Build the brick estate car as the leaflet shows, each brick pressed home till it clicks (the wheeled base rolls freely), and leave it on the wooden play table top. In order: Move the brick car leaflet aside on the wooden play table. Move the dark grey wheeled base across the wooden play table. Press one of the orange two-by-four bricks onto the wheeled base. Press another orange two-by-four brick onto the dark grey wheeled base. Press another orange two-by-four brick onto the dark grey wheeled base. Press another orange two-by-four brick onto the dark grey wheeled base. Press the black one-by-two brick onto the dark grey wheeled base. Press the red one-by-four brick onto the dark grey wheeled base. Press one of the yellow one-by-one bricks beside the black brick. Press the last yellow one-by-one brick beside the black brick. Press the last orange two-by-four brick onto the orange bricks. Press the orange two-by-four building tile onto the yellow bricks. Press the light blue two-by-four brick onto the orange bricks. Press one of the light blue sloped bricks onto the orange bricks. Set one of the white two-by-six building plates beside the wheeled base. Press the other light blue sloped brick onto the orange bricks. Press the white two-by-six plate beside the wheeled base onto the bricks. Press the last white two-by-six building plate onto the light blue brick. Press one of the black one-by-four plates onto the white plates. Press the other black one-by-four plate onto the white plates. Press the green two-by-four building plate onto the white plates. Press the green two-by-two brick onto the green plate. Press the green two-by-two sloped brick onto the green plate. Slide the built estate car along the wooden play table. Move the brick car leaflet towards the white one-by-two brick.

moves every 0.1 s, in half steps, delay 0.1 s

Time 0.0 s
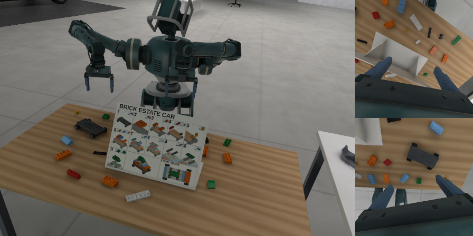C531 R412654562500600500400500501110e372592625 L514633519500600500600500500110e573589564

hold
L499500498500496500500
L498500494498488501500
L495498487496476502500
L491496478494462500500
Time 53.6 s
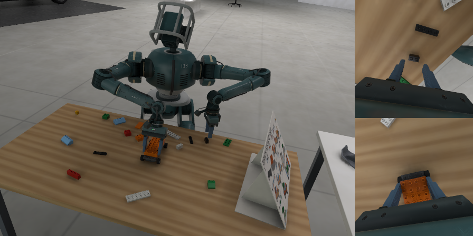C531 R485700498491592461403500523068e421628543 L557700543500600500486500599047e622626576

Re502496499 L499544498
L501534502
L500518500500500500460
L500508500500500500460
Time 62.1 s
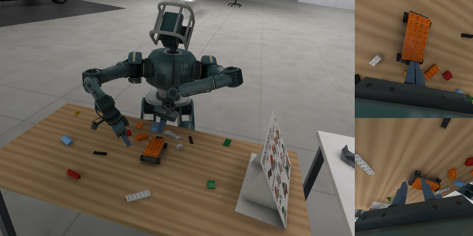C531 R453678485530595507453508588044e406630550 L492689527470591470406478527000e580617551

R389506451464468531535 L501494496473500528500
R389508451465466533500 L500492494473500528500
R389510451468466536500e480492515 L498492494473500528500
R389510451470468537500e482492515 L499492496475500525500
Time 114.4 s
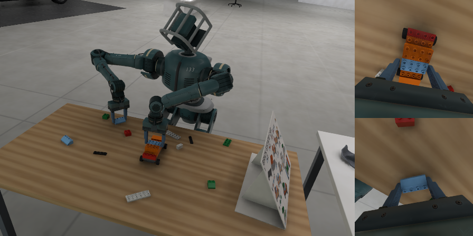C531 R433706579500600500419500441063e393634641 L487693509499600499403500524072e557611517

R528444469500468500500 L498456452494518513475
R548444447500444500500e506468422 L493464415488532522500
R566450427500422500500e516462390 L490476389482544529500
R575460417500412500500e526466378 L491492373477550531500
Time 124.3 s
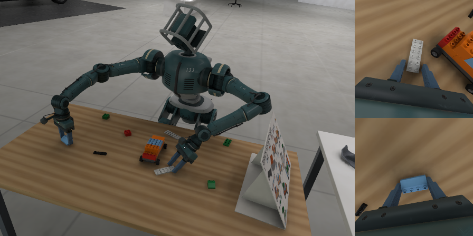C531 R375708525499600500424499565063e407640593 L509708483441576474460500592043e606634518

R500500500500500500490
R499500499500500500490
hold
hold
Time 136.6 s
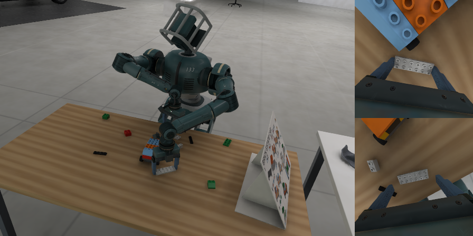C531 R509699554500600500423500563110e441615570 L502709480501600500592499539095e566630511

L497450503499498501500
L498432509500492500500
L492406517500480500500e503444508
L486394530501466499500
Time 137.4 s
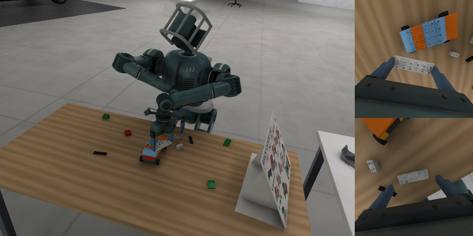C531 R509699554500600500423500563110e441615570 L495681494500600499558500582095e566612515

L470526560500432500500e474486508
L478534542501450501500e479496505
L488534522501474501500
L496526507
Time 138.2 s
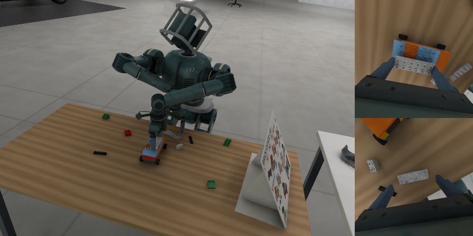C531 R509699554500600500423500563110e441615570 L490689504500600500523500597095e560612516

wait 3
L501504499
L503506500
L503510500
L500510500
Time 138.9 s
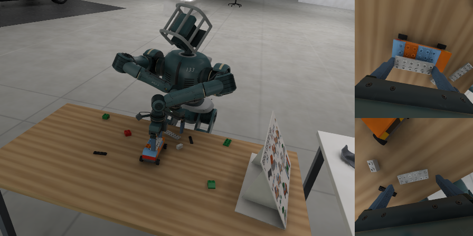C531 R509699554500600500423500563110e441615570 L490690504500600500523500597095e561612516

L500512500
L501512501
L501518501501502499500
L504524501
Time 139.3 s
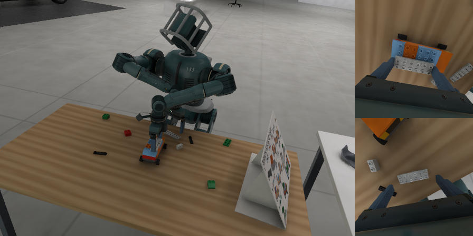C531 R509699554500600500423500563110e441615570 L490691504500600500523500597095e561613516

hold
hold
hold
L501512501501500499500
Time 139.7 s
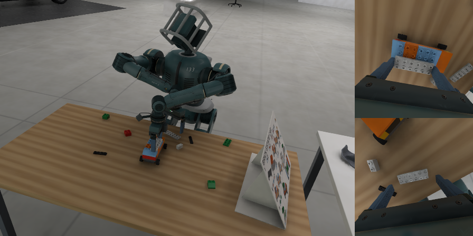C531 R509699554500600500423500563110e441615570 L490691504500600500523500597095e561613516

L500502500500500500510
L500500500500500500506
hold
hold
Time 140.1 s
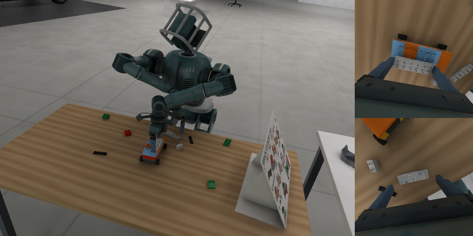C531 R509699554500600500423500563110e441615570 L490691504500600500523500597101e561613516

L500498500
L500486500
L499474499500500500472
L499478499
L500492500
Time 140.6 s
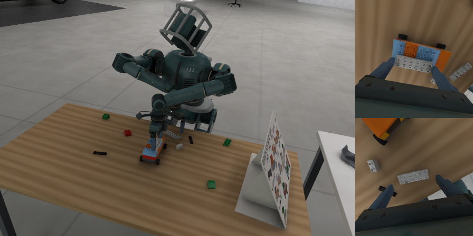C531 R509699554500600500423500563110e441615570 L490688504500600500523500597088e561611516

hold
hold
hold
L500502500
L500512500
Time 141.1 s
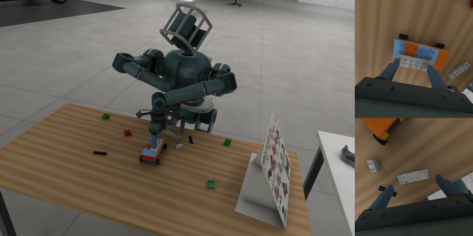C531 R509699554500600500423500563110e441615570 L490687504500600500523500597073e561611516

L501522501501500499500
L503530503
L506538503503500497500
L507548504504502496500
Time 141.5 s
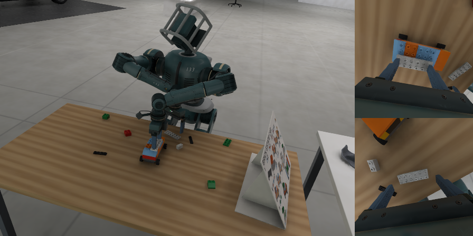C531 R509699554500600500423500563110e441615570 L490689504500600500523501597073e561612516

L509550502
L509552505
hold
hold
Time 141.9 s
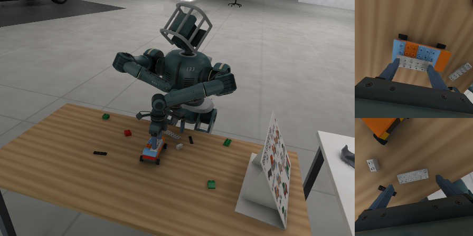C531 R509699554500600500423500563110e441615570 L490689504500600500523500597073e561613516

hold
R500518494 L504528501503500497500
R501536493500498500500 L501506499500500500500
R503546494 L501502499
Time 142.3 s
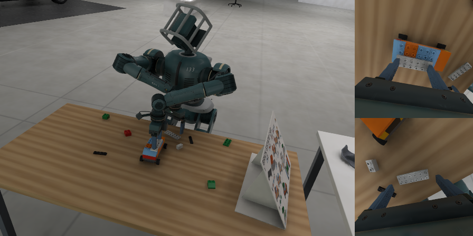C531 R509703553500600500422500563110e442618569 L490689504500600500523500597073e561612516

R503544497 L500500500
R500532500
R500520500500500500460
R500508500500500500460
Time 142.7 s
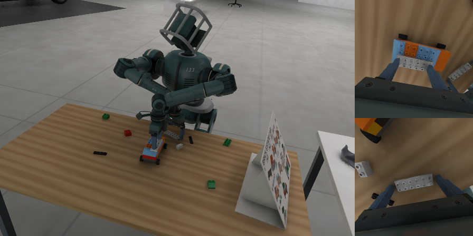C531 R510710553500600500422500562109e443622567 L490689504500600500523500597073e561612516

R500504500500500500460
R500502500500500500460
R500502500500500500490
R500502500500500500490
R500502500500500500490
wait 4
L500488500
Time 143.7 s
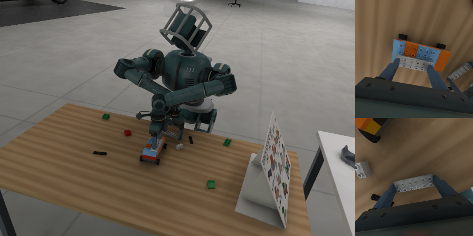C531 R510710553500600500422500562095e443622567 L490689504500600500523500597073e561612516

L500474500
L500452500e505472510
L500432500500500500506
L501404499
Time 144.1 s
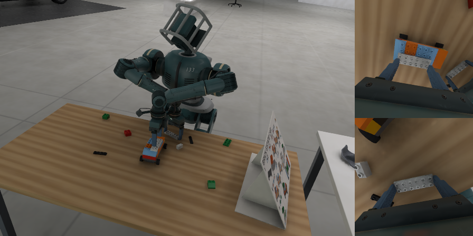C531 R510710553500600500422500562095e443622567 L490682504500600500523500597073e562607518

L501384499
L500374500
L499374501
L500374500e492452530
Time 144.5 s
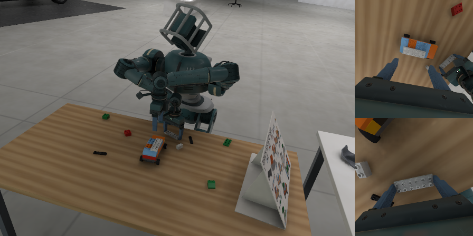C531 R510710553500600500422500562095e443622567 L490657504500600500523500597079e564598522

R500500500 L501374501e486452533
R500490500 L506374505e485456535
R499476499500502500500 L516382512
R495454493499506499500 L541406532500496497500
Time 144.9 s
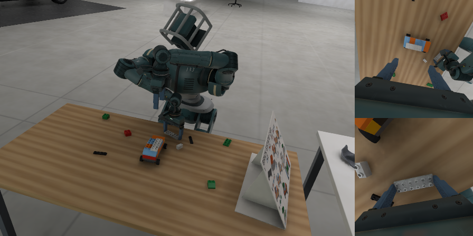C531 R510709553500600500422500563095e443621567 L491630505500600500523500597079e561589529

R489438482500512500500e485462516 L568438553501490493500
R475430459500528500500e481460521 L588470569499484489500
R463428434500544500500 L597492577499478486500
R451440418500558500500 L599502581501474484500
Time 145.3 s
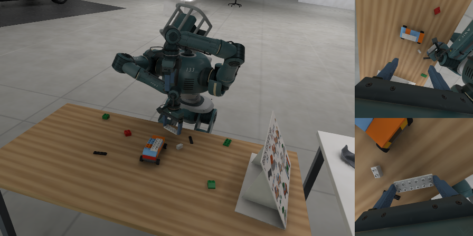C531 R506696547500600499433500574095e439613572 L506618517505600500515500599079e576583534

R446454408500564500500 L598504583501474484500e581482530
R443464402500566500500 L596510584501476484500e580484534
R441470401500568500500 L591522582499478486500e575494530
R441476398500570500500 L573558563499482489500e563510514
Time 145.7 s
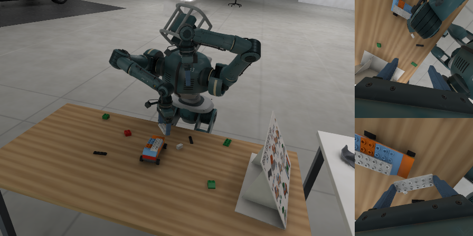C531 R494686527500600500474500596095e437612573 L526619534515599501497499600079e593580540

R445484402500566500500 L550596543501488493500e547522496
R453502420499554501500 L528618525501494496500e527528482
R467518444499538501500 L513626512501496499500e509530473
R483524471499520501500 L504628504e494530468
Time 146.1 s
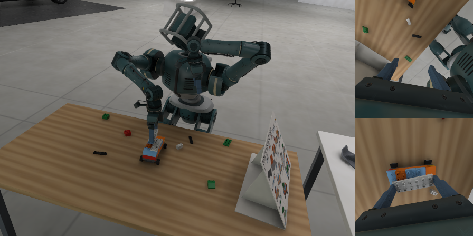C531 R483684508499600500518500598095e442616569 L536639543520598502489500599079e600585537

R495524490 L500628500e484530464
R501516499 L500626500e475532462
R500508500 L500628500e468534461
R500504500 L500626500e458538460
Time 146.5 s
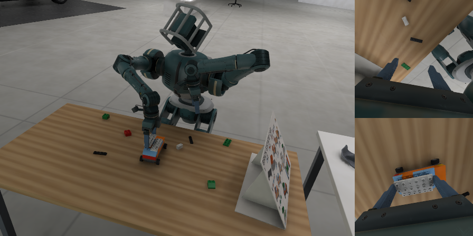C531 R482688506499600499523501597095e442617568 L536667543520598502489500599079e595592529

L499622499e454540458
L500604500e460546461
L500582500e474556463
L499556501e486546474
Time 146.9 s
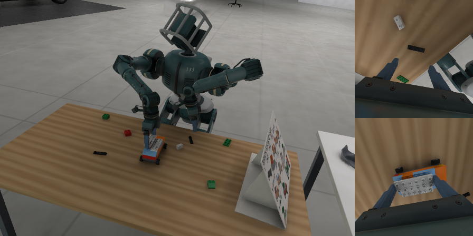C531 R482688506499600499523501597095e442618568 L536691543520598502489500599079e587602521

L500536500
R500498500 L499516499
L499506499
hold
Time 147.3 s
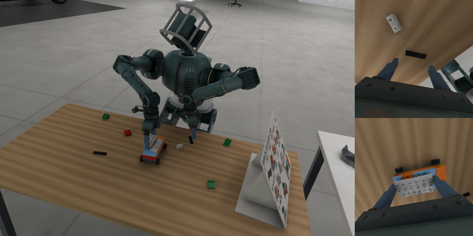C531 R482688506499600499523501597095e442618568 L536698543520598502489500599079e585605519

hold
hold
R499510501
R497518500
R497520500
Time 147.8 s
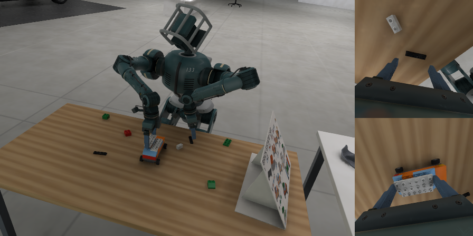C531 R482689506499600499523501597095e442619568 L536698543520598502489500599079e585605519

R497514500
R499512501
R499514501
R499518501
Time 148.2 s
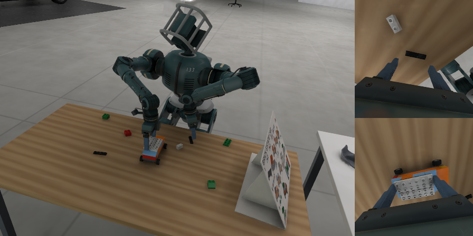C531 R482691506499600500523501597095e442620568 L536698543520598502489500599079e585605519

R499524501
hold
R500524503501500501500
hold
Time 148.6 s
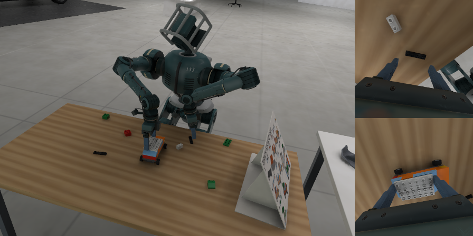C531 R482692506499600499523501597095e442620568 L536698543520598502489500599079e585605519

hold
R499508501
R500496500500500500500
R499490499
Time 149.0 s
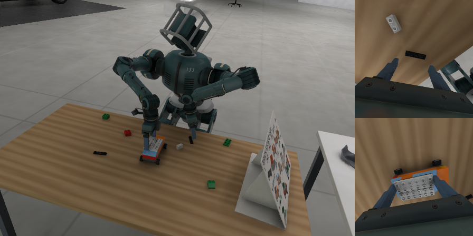C531 R482692506499600499523501597095e442620568 L536698543520598502489500599079e585605519

R500490500
R500494500
hold
hold
hold
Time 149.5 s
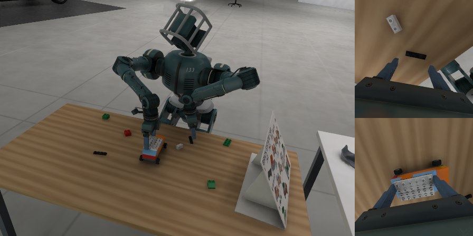C531 R481690506499600499523501597095e441619568 L536698543520598502489500599079e585605519

hold
R500496500
hold
R500500500
R500504500
R500510500
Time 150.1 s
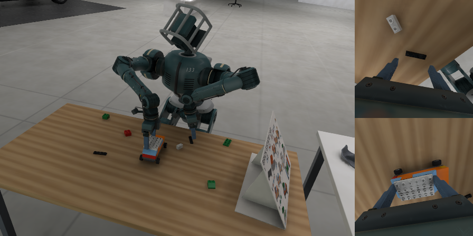C531 R481690506499600499523501597095e441619568 L536698543520598502489500599079e585605519

R500516503
R500520503e501502499
R499522504
R500524503501500501500
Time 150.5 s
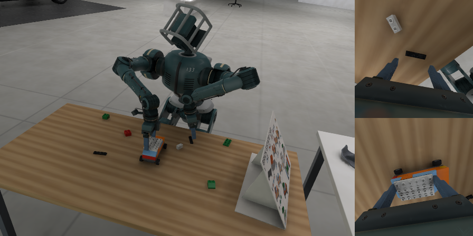C531 R481692506499600499523502597095e441619568 L536698543520598502489500599079e585605519

hold
hold
R499524504
R499522504
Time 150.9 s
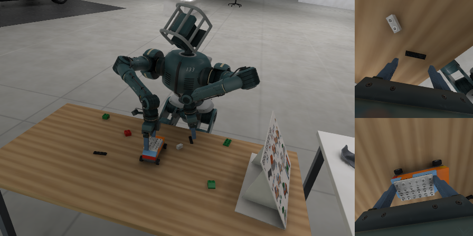C531 R481692506499600498523502597095e442619568 L536698543520598502489500599079e585605519

R499512501
R500502500500500500510
R500500500500500500506
hold
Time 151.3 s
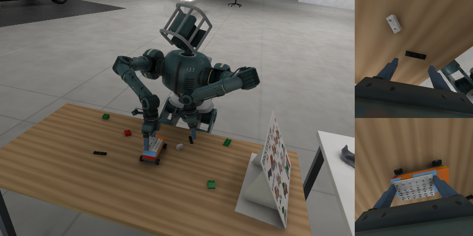C531 R481692506499600498523502597100e441619568 L536698543520598502489500599079e585605519

hold
R500498500
R500482500501500499500
R500466500503500497472
